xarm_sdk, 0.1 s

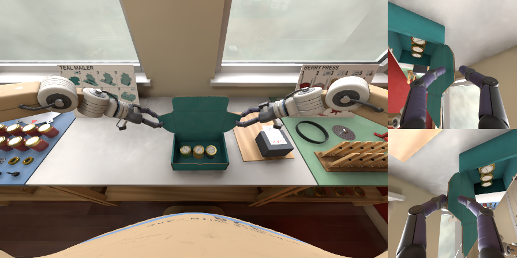R 476 -197 985, 35 62 -71, -87 49 0, 21, tips 0 -19 146, 0 18 147. L 474 152 983, 36 -61 -71, 86 51 0, 26, tips 0 22 146, 0 -21 147. Base. Head 0 52. Camera 95 0 1402, 62 0 -79, 0 -100 0
right.set_servo_cartesian([476.3, -197.5, 985.0, 179.9, 45.1, -119.5])
right.set_gripper_position(140)
right.move_thumb(0.0, -19.2, 146.1)
right.move_index(0.0, 18.2, 146.6)
left.set_servo_cartesian([474.3, 152.2, 983.2, -179.8, 44.9, 120.6])
left.set_gripper_position(178)
left.move_thumb(0.0, 21.8, 145.7)
left.move_index(0.0, -21.2, 146.7)
base.move(0.0, 0.0, 0.0)
head.move(0.0, 51.6)

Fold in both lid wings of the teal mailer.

right.set_servo_cartesian([477.5, -197.7, 984.6, 179.8, 45.0, -119.5])
right.set_gripper_position(139)
right.move_thumb(0.0, -19.4, 145.9)
right.move_index(0.0, 18.5, 146.2)
left.set_servo_cartesian([474.3, 152.4, 983.1, -179.8, 45.0, 120.6])
left.set_gripper_position(176)
left.move_index(0.0, -21.3, 146.6)
head.move(0.2, 51.5)
